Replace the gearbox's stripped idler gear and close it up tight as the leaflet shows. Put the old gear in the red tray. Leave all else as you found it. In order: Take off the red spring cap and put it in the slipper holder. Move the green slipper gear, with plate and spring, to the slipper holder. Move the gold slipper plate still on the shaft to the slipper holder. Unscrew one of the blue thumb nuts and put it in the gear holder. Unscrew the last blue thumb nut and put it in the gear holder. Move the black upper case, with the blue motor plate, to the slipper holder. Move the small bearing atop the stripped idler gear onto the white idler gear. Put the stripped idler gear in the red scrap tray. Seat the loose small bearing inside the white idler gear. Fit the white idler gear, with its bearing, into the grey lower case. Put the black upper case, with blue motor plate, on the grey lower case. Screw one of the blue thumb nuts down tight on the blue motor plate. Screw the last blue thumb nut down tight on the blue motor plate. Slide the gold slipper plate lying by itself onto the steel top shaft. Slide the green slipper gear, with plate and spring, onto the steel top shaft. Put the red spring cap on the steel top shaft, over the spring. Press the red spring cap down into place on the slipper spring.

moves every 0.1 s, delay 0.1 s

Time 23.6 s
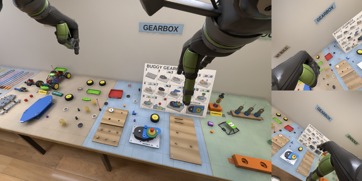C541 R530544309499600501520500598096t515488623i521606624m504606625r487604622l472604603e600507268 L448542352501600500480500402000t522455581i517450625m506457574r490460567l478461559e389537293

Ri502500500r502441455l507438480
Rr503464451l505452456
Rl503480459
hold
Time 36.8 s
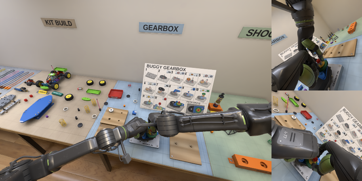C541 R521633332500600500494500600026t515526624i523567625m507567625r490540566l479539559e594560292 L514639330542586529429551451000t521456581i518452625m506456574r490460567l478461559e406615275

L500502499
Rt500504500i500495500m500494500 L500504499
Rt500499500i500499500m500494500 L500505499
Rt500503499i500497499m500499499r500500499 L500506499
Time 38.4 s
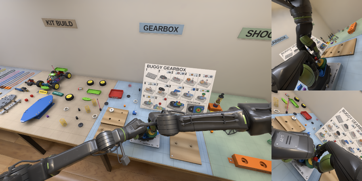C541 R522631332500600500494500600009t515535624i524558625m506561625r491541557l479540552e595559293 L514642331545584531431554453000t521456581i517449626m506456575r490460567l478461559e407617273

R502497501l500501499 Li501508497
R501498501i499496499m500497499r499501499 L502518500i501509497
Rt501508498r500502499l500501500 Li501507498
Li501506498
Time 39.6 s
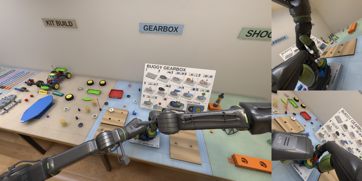C541 R522630333500600500494500600009t515535624i524558625m506561625r490543556l478542551e596559293 L514642331545584531431555453000t521456581i517449625m506456575r490460567l478461559e407617273

hold
Ri498495498 Li502511495
L501516499i502511496
L501510499i502512495
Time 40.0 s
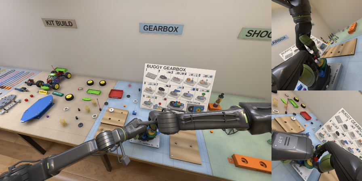C541 R522631333500600500494500600009t515535624i524558625m506561625r490543556l478542551e595559293 L514642331545584531431555453000t521456581i517450625m506456575r490460567l478461559e407617273

R502499501 L500502499
R502495500 L496492497i502513494
R505492499 L488482494i502511495
R513492497 L477472493498499504500i502508496
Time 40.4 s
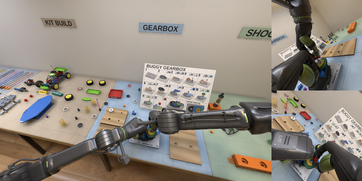C541 R522630332500600500494500600010t515534624i523558625m506561625r490543556l478542551e595558291 L512640330543586529429552451000t521456581i518457622m506456575r490460567l478461559e405616273

R523495496 L469470494495498507500i500498501
R536502496e527496481 L470476500492498511500i499494503
R545508496e533497474 L474483506490497514500i499493504e489473522
R551512496e535502469 L477486510489496515500i499495502
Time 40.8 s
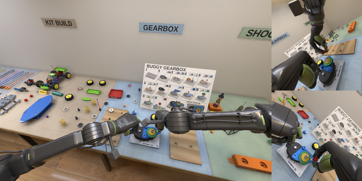C541 R532629332500600500494500600010t515534624i523558625m506561625r490543556l478542551e604557286 L501630329533591524426541446000t521456581i519460621m506456575r490460567l478461559e396605278

R551514495e533505467 L478487510488497515500i499497501
R545515495e527505470 L477487510489497515500
R537517495e519506476 L477488508490497514500
R528518497e513505483 L482491507492497511500
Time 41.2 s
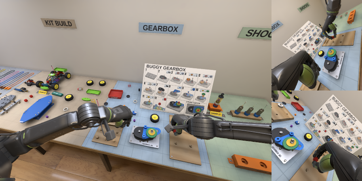C541 R554636330500600500494500600010t515534624i523558625m506561625r490543556l478542551e619558270 L488624333509599507423512437000t521457581i518455623m506456575r490460567l478461559e394593289

R522520498 L488494505494498507500
R518522498 L495497502497499504500
R514520498 L498498500
R509515498
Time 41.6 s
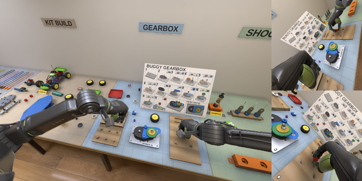C541 R563644329500600500494500600010t515534624i523558625m506561625r490543556l478542551e621561267 L483622334500600500424500435000t521457581i518455623m506456575r490460567l478461559e395591292

R505509498
R502503499
R500500499 L500499499
hold
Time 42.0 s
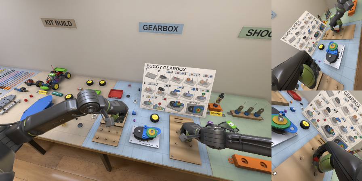C541 R565648329500600500494500600010t515534624i523558625m506561625r490543556l478542551e622564265 L483622334499600500424500435000t521457581i518455623m506456575r490460567l478461559e395591292

hold
Rt500508497m501498499
hold
hold
hold
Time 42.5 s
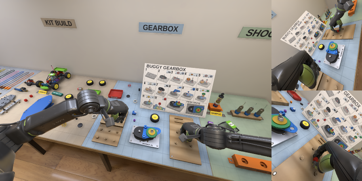C541 R565648329500600500494500600010t514535624i523558625m507561625r490543556l478542551e622564265 L483622334499600500424500435000t521457581i518455623m506456575r490460567l478461559e395591292

hold
hold
R499499499
R498498498
hold
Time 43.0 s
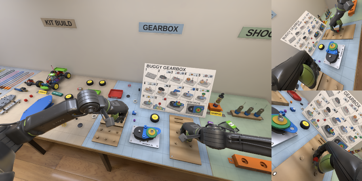C541 R565648329500600500494500600010t514535623i523558625m507561625r490543556l478542551e622564265 L483622334499600500424500435000t521457581i518455623m506456575r490460567l478461559e395591292

hold
hold
R500500499
R500501499
R500503499
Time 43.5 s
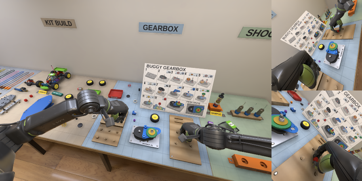C541 R565649329500600500494500600010t514535623i523558625m507561625r490543556l478542551e622564265 L483622334499600500424500435000t521457581i518455623m506456575r490460567l478461559e395591292

R500503499t502508498
R500503499
R500504499
R500504499
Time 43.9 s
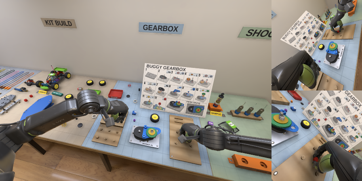C541 R565650329500600500494500600010t514534624i523558625m507561625r490543556l478542551e622565266 L483622334499600500424500435000t521457581i518455623m506456575r490460567l478461559e395591292

R500503499
R500499499t502511497i499494498m499496499
hold
Rm500496499
